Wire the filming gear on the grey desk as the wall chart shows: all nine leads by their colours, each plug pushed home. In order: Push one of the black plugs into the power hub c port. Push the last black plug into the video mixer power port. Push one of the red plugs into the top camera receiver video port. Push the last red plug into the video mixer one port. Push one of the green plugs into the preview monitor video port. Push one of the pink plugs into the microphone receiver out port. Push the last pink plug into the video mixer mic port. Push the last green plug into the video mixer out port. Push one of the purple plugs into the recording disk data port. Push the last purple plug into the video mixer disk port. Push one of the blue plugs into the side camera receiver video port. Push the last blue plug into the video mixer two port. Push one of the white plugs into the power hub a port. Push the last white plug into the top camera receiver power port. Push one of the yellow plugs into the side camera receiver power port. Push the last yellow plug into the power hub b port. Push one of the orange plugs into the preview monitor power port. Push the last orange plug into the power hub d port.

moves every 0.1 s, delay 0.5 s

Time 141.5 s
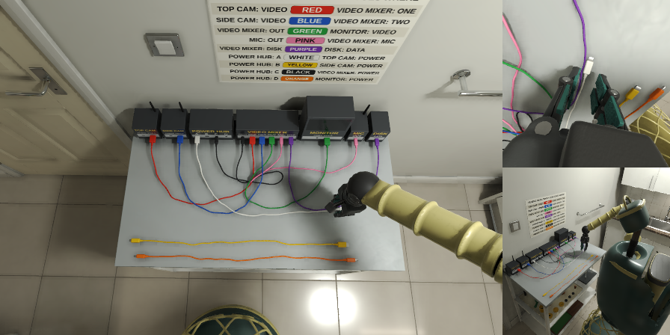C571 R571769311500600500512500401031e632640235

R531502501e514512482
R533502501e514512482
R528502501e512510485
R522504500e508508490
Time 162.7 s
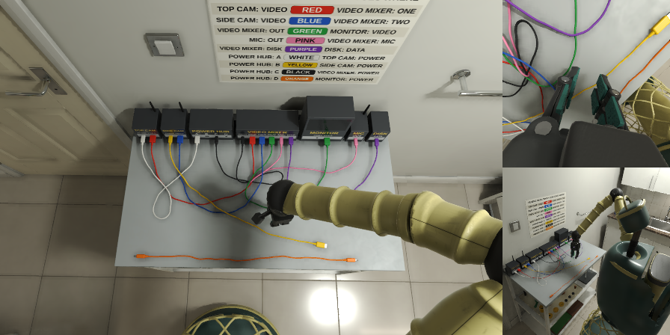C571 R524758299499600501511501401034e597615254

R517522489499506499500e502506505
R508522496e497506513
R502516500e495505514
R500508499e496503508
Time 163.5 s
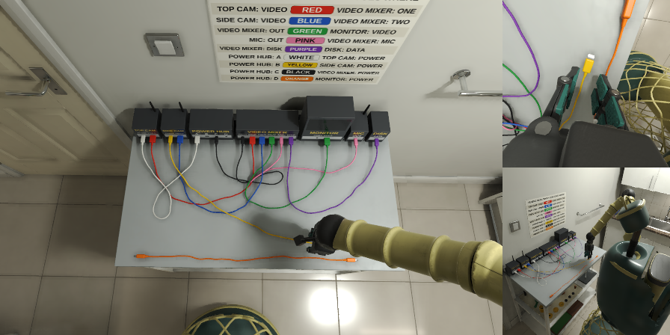C571 R549768282500600500481500402034e612616240

R498516503500499500500e495509516
R498516502e496510515
R499512501e498507510
R500507500
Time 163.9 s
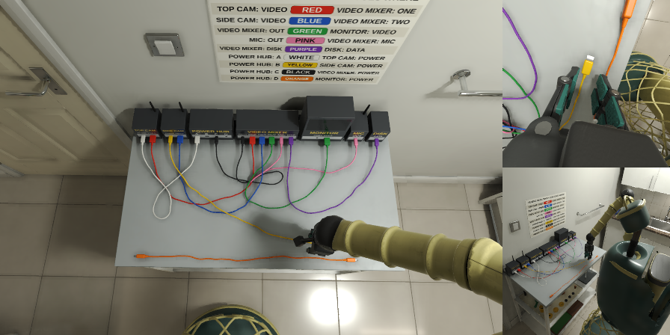C571 R549769282500600500481500402034e611616240

R500503500501500500475
hold
hold
hold
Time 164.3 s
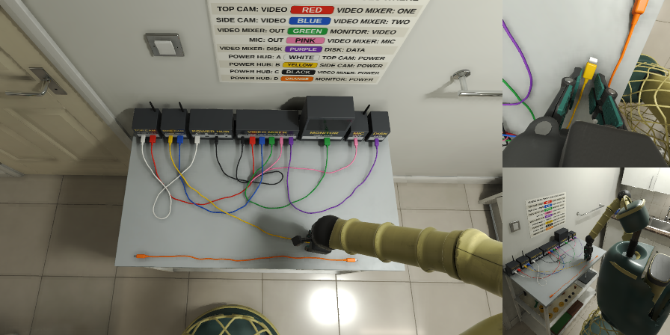C571 R549775283500600500482500402025e609620247

hold
hold
R498493502
R495483503500499500500
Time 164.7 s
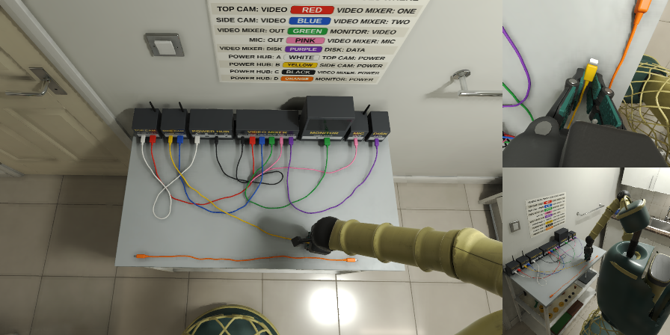C571 R549776283500600500482500402016e609620247

R491470505500495500500e502488484
R484463510500491500500e502488484
R472468520499486500500e492493501
R461478531499480499500e481499520
R453489537499476499500e474505534
R450496538500474500500e471511541
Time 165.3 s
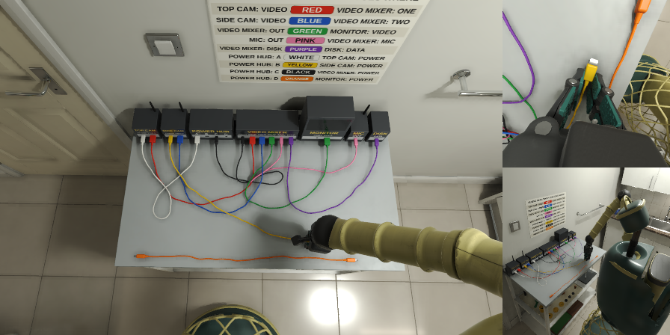C571 R547771284500600501484501401016e609616243

R450500538501472501500e471514541
R450501538501471501500e472516539
R450500538500470501500e472519537
R450500539500469501500e471520535
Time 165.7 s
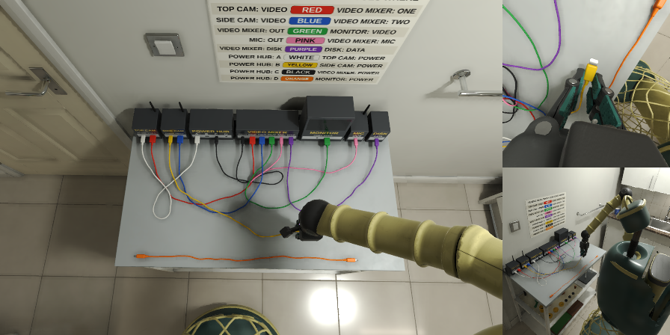C571 R531758297501600500514499401016e601615250

R450500538500468501500e470522534
R450500538501469501500e469523532
R450501539501470501500e467523531
R451501539501471500500e465524529
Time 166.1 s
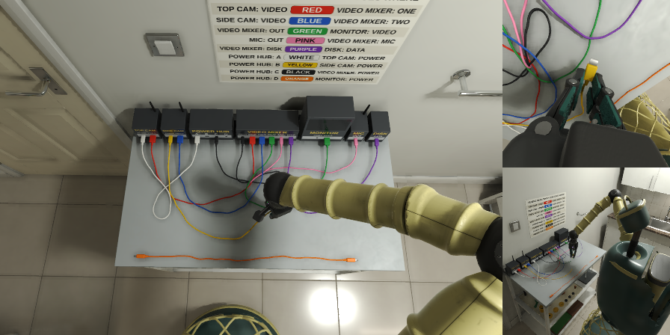C571 R512758311501600500550499413016e588622267

R451501538501473500500e464524527
R451501537501475500500e463524525
R456504536501479500500e464524522
R464509533501484501500e468525519
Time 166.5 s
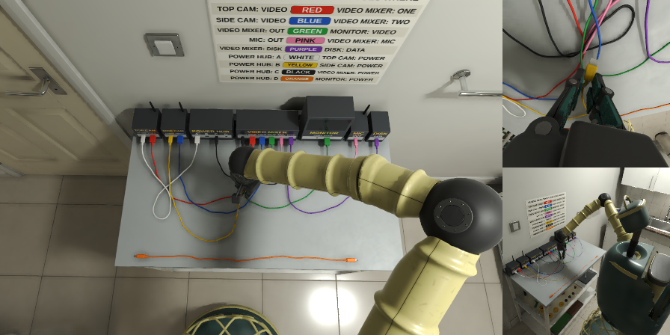C571 R490758328500600499584499446016e573632282

R477516527501489501500e477524515
R490520522501493500500e485521511
R497519516501496500500e491517508
R499515511
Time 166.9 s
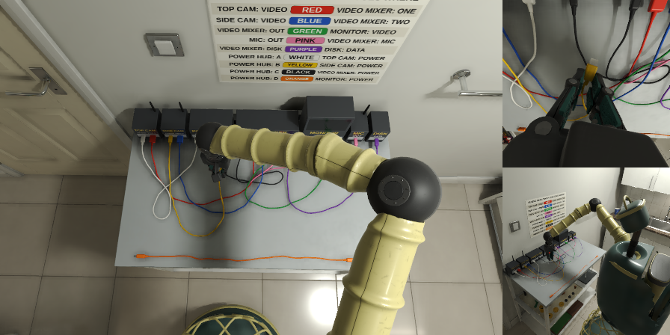C571 R468758344501600499599499483016e557643293

R500510508
R501506506
R500503504
R500501504
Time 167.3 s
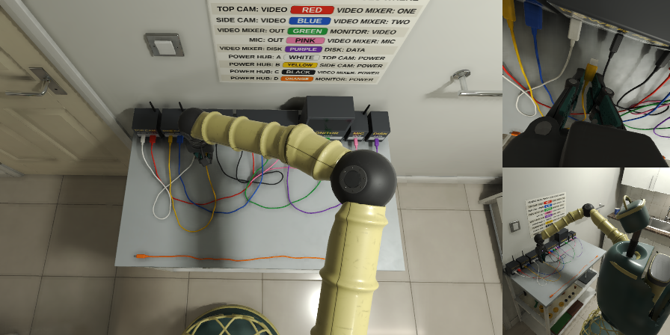C571 R459765355500600499600500499016e549652299

R500500503
R500500502
hold
hold
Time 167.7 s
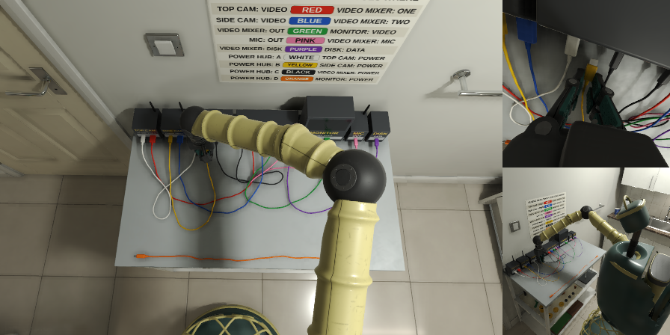C571 R459769359500600500600500499016e547655300

hold
R500499501
R498499504
R498500507
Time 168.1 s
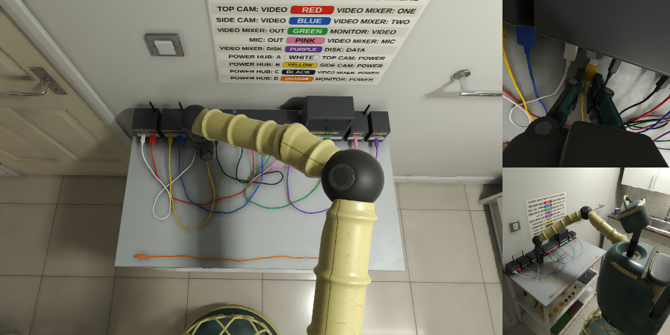C571 R459769360500600500600500499016e547655300

R499500509
R500500510
R500500510
R499499510
R500500510
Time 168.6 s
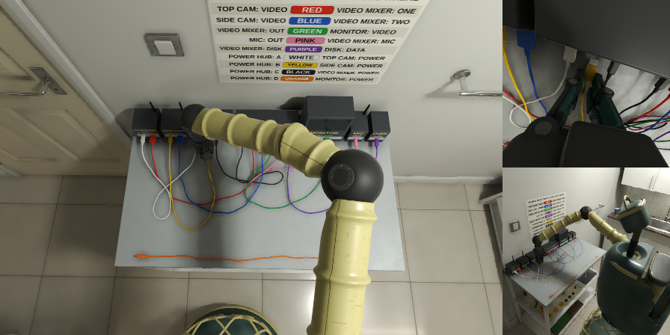C571 R459769361500600500600500499016e546656300

hold
R500500505
R500500505
R500500506
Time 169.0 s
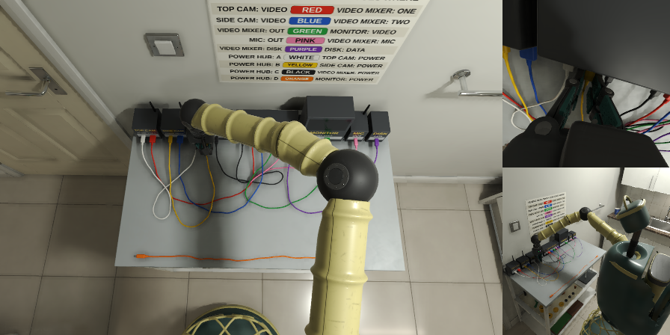C571 R459769365500600499600500499016e544657301

R501500507
hold
hold
R500500508
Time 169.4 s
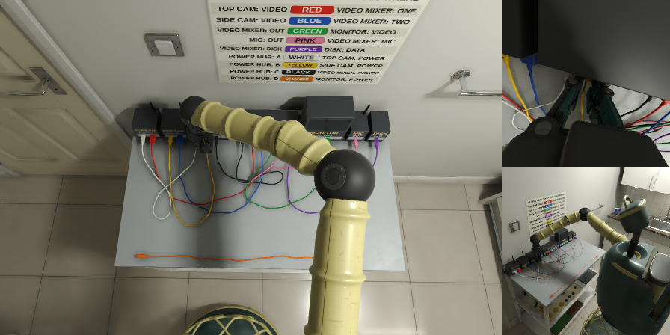C571 R459769366500600499600500499016e544658301

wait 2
R501500504
R502500500502500501510
R501500500502500500506
hold
R499499499
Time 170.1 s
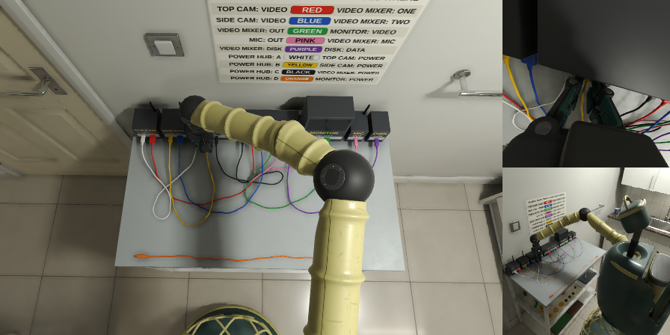C571 R459769366501600498600499499016e544658301

R500498498
R501490495
R502481489500501500507
R510475480500503500500e519478489
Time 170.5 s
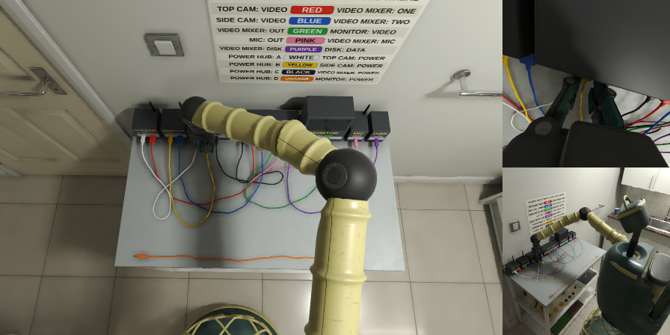C571 R459769366500600500600500499022e544657301

R521476471500506500500e530474485
R535484466501511500500e538472480
R544493462501514500500
R547498460500516500500
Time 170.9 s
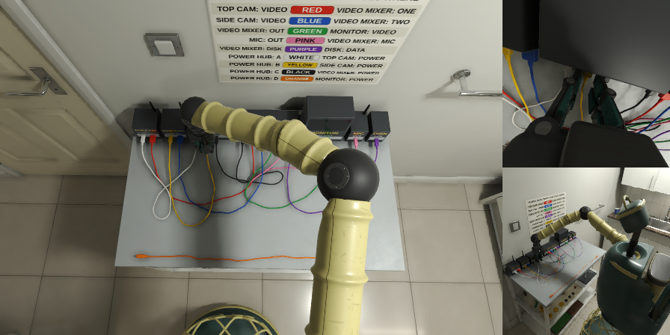C571 R460765364500600500600500499023e546653299

R547499460500518500500e540477475
R548500460500520500500e539479474
R549501460500521499500e535479472
R548500460500522499500e533479470
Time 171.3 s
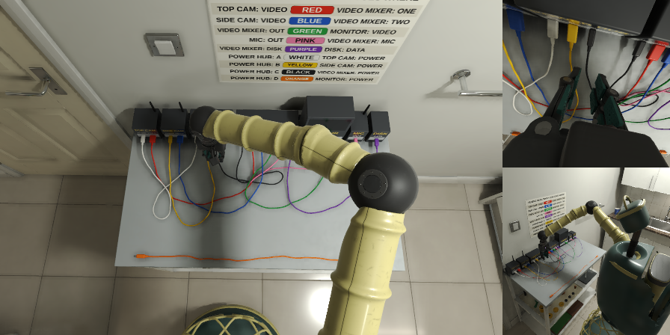C571 R474758349500600502599500484029e561640291

R547500460500523499500e532480468
R548500460500523499500e530481467
R549500460500523499500e529482466
R549500460501524498500e529484466
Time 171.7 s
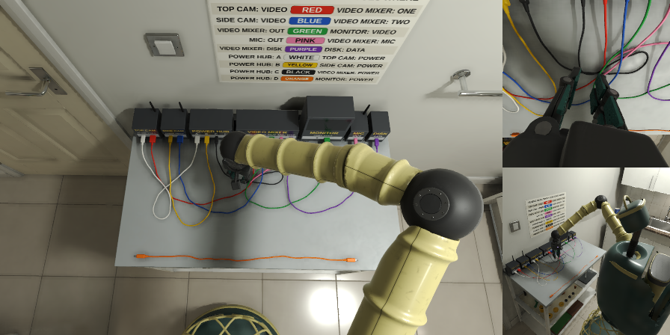C571 R495758332501600504590501456029e578630279

R548500460500524498500e529486464
R548500460500523498500e528489463
R548500460500522498500e529491461
R548500460500521498500e530493458
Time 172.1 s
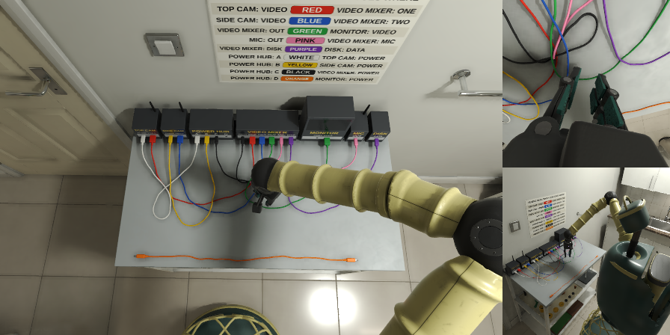C571 R516758315503600504569501428029e592621264

R548500460499521498500e530495456
R548500461499519498500e529497453
R547501461500517498500e528499451
R543503464500514498500e524501454
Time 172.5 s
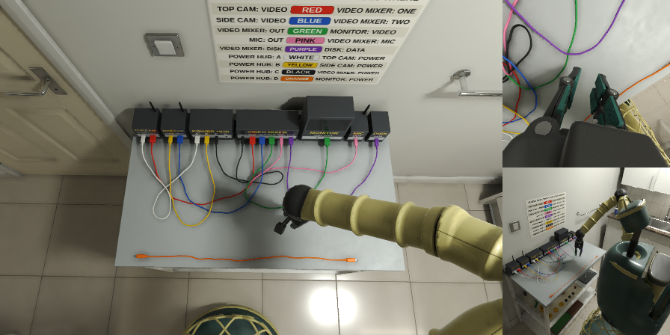C571 R537758297506600504540501408029e606616247

R537507469499511498500e517502464
R527515478499508498500e511506483
R517521487499506498500e506508502
R508520494e502508512
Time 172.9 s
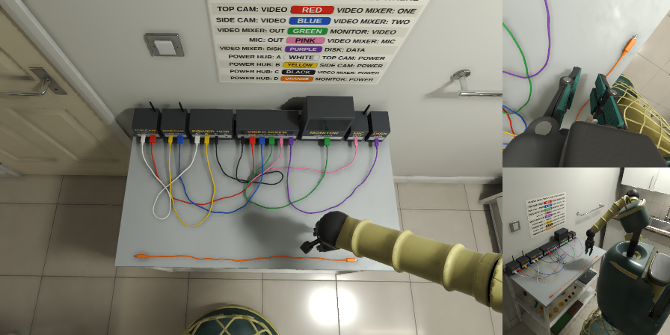C571 R558758280508600502513501401029e621616225

R502515498e501508513
R500508500e500505508
hold
hold
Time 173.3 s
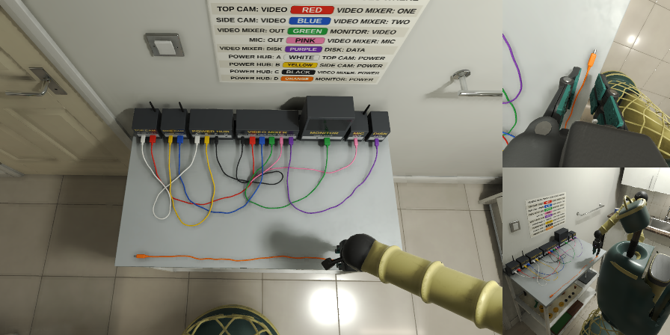C571 R570764270510600501500501400029e627619216

hold
R499507502500501500491
R498514504
R498515503
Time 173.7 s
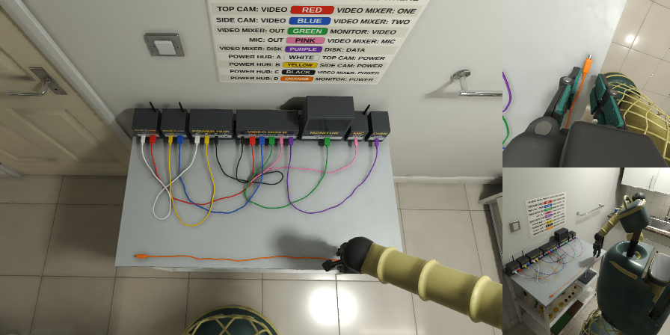C571 R571768269510599500499500400029e628621219

R499512501
R499507500e503507505
R499503500500500500480e503505501
hold
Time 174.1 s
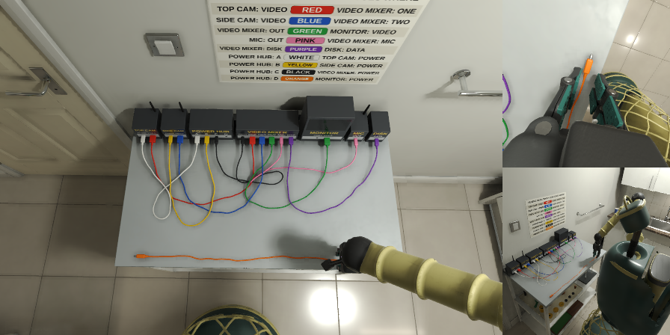C571 R571771270510599500498500400020e627623222

hold
hold
hold
hold
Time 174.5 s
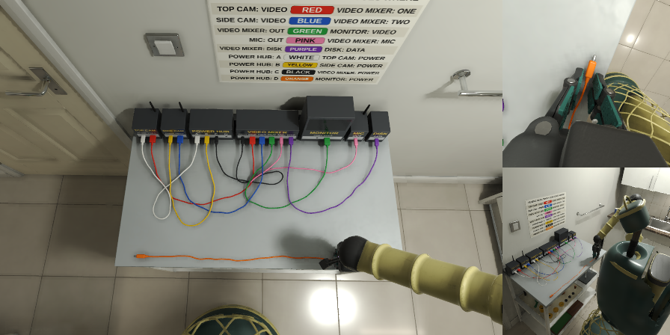C571 R571775270510599500498500400011e628626225

R500492500
R500483500500498500500
R499473501500488500500e496482480
R498468505500476499500e496480476
R498472511500468499500e496485482
R497480517499465500500e499493489
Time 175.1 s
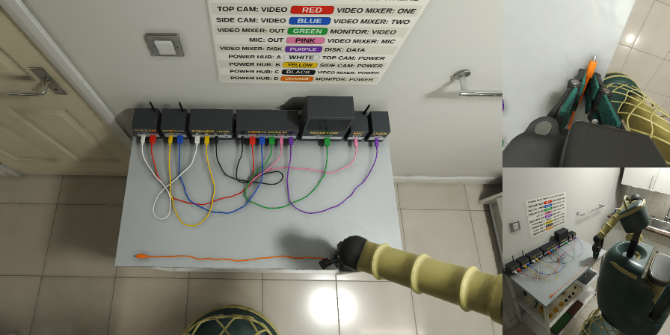C571 R571775270510599500498500400011e628625224

R497487521499464500500e502501497
R496493523500463499500e504506502
R496497524501463499500e505509506
R495499525500463500500e506512507
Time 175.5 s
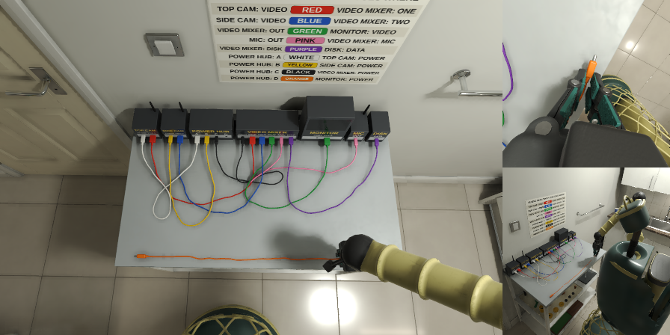C571 R570763272510599503523501403011e626617215

R495500526500464500500e507513509
R495500527500464500500e506514510
R494499533500467500500e504514515
R493499539501472500500e500513522
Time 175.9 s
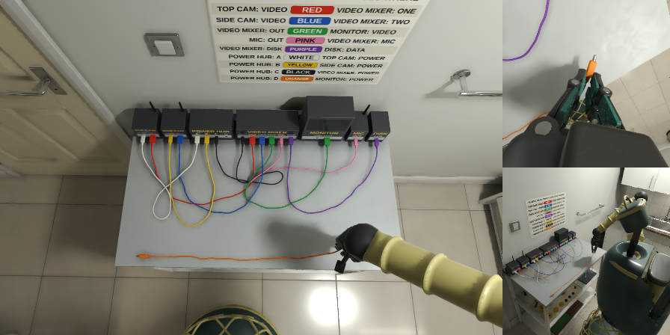C571 R569758282508599507572500430011e627619216

R492500548501483500500e491508532
R491500555e483505539
R490499558e479505541
R490499558e478506540
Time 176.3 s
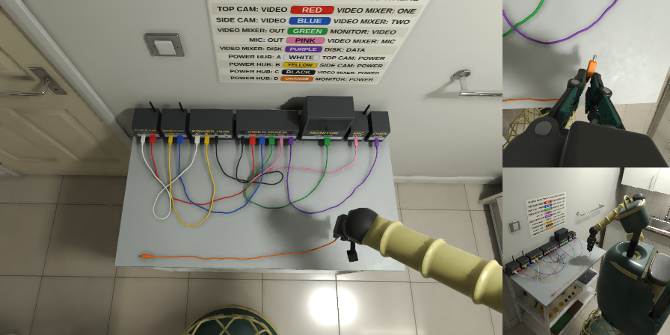C571 R567758294503599510598500478011e629625222

R491499558e478508539
R491500557e478510537
R492504551e479511534
R494510542e482513530
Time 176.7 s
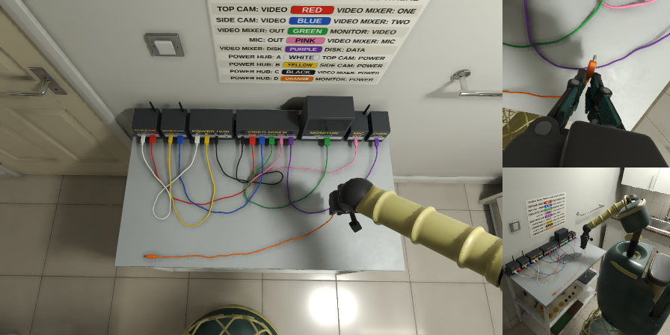C571 R562758319500600510600500499011e622628238

R497515531
R499518522
R499516514501500500500
R500512509
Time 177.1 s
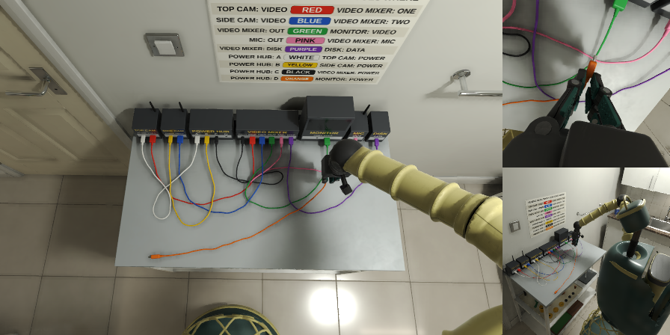C571 R559758341500600510600500499011e612632255

R500507507
R500504505
R500503503
R500501503
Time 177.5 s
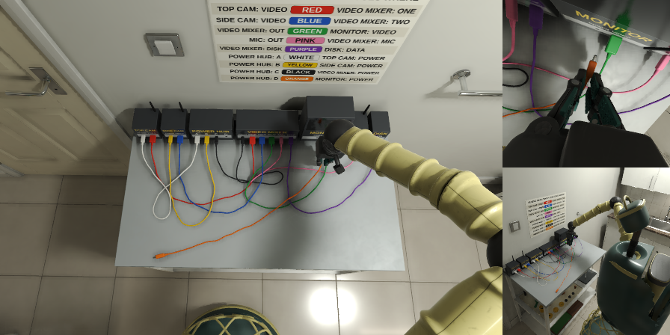C571 R558765354500599510600500499011e607638264

hold
R499499501
R499499501
hold
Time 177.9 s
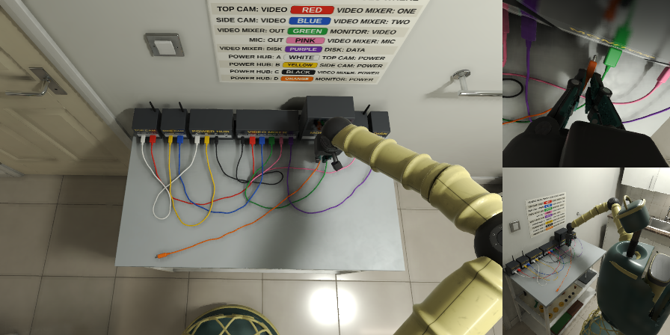C571 R558769357500599511600500499011e606640267

hold
hold
R498500501
R495500504
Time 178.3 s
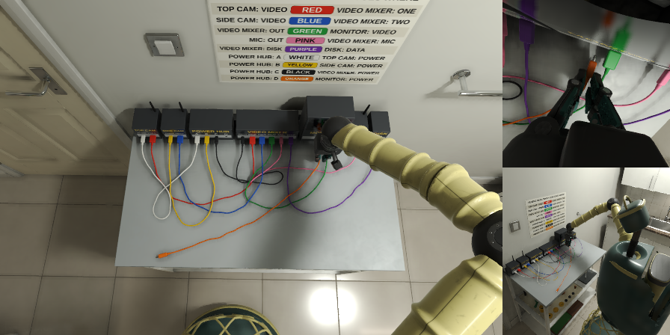C571 R558769358500599511600500499011e605640267

R494500506
R496499508
R499499509
R500500510501500500500
R500501510502500500500
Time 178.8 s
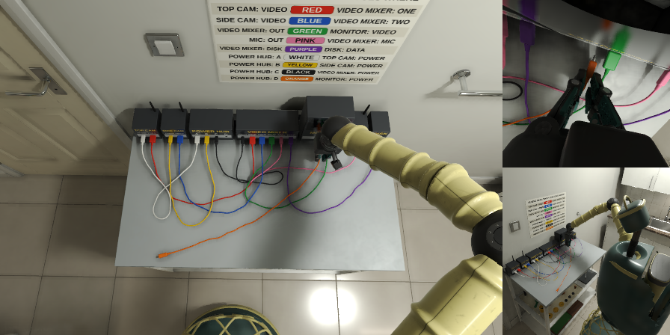C571 R557769358500599511600500499011e604640268

R500501510
R500501508503500500500
R500501504
R500501504
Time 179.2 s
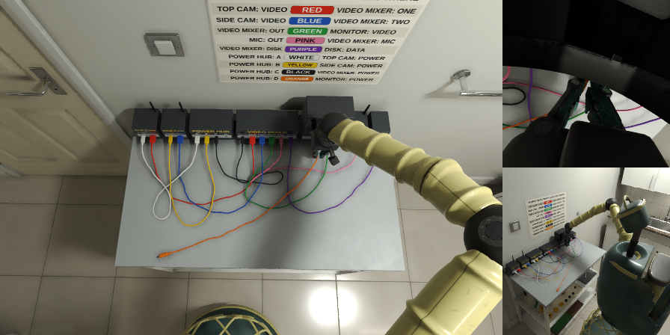C571 R556769362500599511600500499011e603641270

R500500506502500500500
R500500507
hold
hold
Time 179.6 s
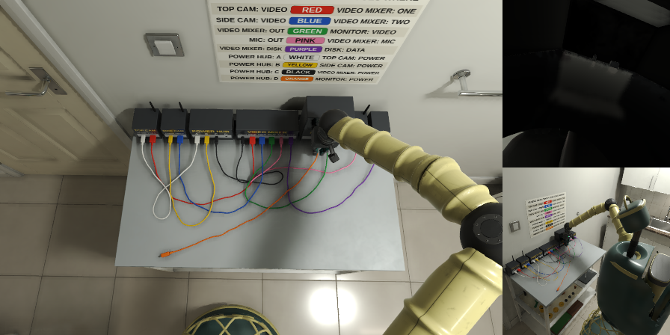C571 R556769364500599513600500499011e602641271

hold
R500500504
R500500501502500500510
R500500501502500500506
hold
R499499499
R499497498
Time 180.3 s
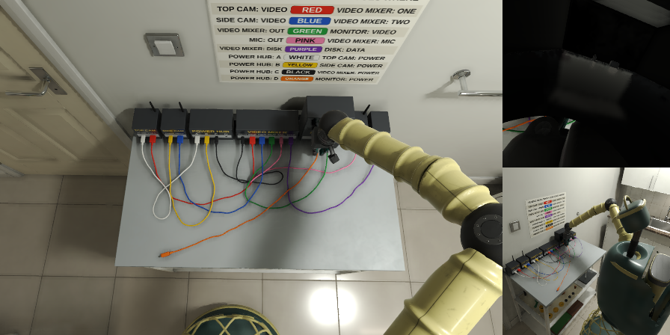C571 R556769364500599513600500499011e602641271

R499490494
R497481489500500500512
R487475481500496500500e505484485
R475475473499492500500e504483485
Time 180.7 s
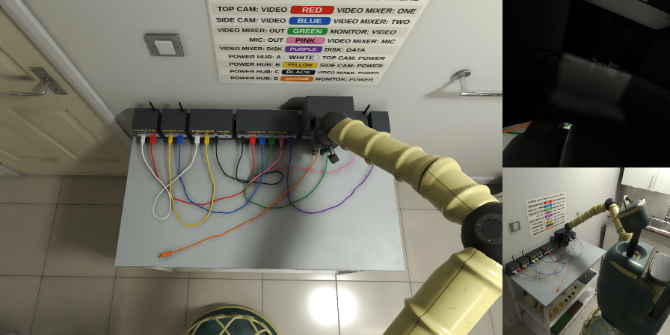C571 R556769364500599514600500499017e602640270

R462484468498488500500e496484492
R452494466498483499500e491488499
R448499465498480499500e488492504
R447499465498478500500e486493506
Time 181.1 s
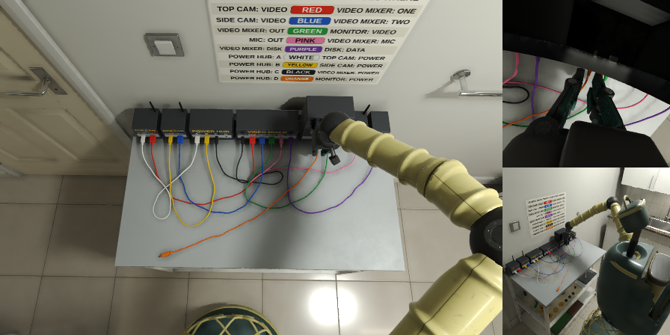C571 R554762359500599515600500502028e604635266

R447500464498477500500e485495508
R447500465498475499500e484497510
R447500465497473499500e481498513
R447500465497473499500e479499514
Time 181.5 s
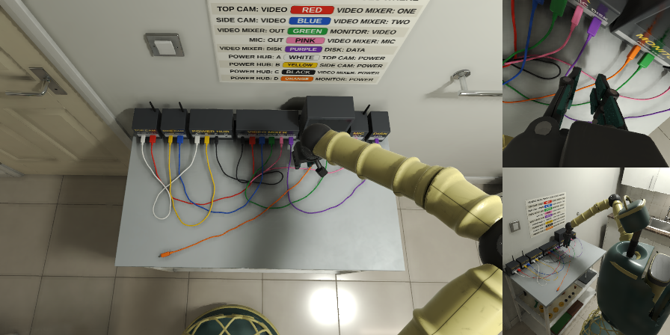C571 R532758342497599512596499529029e600629264

R448501465498472499500e476500515
R448501465498471499500e473500516
R447500465498472499500e469500517
R447500465499472498500e466500518
